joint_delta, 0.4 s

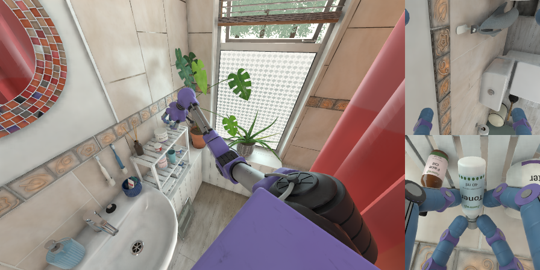R joints 45 26 78 65 -107 -37, 804 -440 515, 60 11 -80, 27 91 32, 32, tips 0 -31 177, 29 1 177, 1 21 173, -24 1 175. L joints 41 128 139 -87 96 -98, 351 371 754, 41 15 -90, -22 -94 -25, 195, tips 0 110 179, 110 0 179, 0 -110 179, -110 0 179. Head -43 35. Camera 85 -60 971, 60 -55 -58, -68 -73 0

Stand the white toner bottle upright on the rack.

R373601582597764394485t501506498i489491495m499500500r500502500 L499504500502498500500
